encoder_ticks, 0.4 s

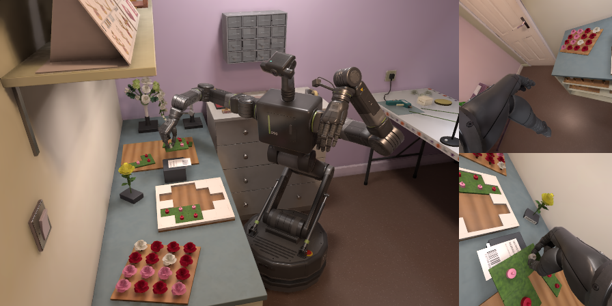R joints 97 104 -77 120 80 -65 27, 394 -481 163, -1 0 -100, 99 -15 -1, 5, tips 15 32 124, 16 59 125, 6 45 63, -10 42 56, -22 42 51. L joints 116 57 -47 99 81 -116 36, 453 329 421, 0 0 -100, -100 0 0, 96, tips 15 12 123, 21 -106 124, 4 -106 125, -13 -107 122, -28 -104 102. Torso joints 177. Base. Camera 1548 667 973, -73 -50 -48, -55 83 -3
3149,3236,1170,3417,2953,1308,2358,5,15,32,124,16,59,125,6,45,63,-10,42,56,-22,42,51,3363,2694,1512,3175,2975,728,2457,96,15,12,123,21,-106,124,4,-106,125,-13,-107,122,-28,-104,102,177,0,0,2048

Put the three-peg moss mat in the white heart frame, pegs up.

3139,3119,1179,3355,3035,1338,2195,0,16,44,121,17,47,121,6,45,63,-10,42,56,-21,41,52,3363,2694,1512,3175,2975,728,2457,96,15,12,123,21,-106,124,4,-106,125,-13,-107,122,-28,-104,102,177,0,0,2048
